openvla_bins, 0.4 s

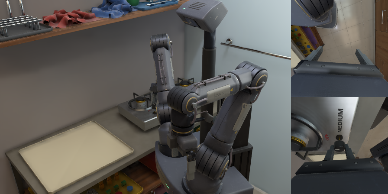R 55 47 1831, -27 95 13, 68 29 -68, 34. L 115 209 959, 5 90 44, 30 40 -86, 110. Base. Camera 1781, -5 -90 -44

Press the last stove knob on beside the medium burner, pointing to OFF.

127 134 130 128 128 128 55 128 128 128 128 128 128 255 128 128 128
